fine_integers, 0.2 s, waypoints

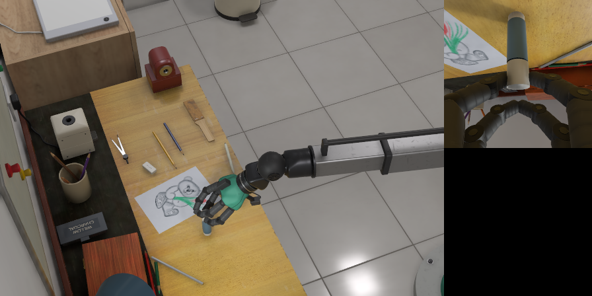R 552 -838 105, 39 -64 -67, 86 51 1, 18, tips 18 -16 146, 18 17 146, -18 5 145, -18 -5 145. Camera 1468 -323 1644, -57 -28 -77, -41 91 -3
55213,-83833,10465,11662,20496,-5136,1782,1823,-1638,14610,1842,1744,14608,-1842,485,14526,-1842,-485,14526

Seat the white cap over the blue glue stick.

55222,-83848,10455,11672,20514,-5126,288,1833,-934,14046,1842,295,13758,-1842,-2266,12719,-1842,2266,12718
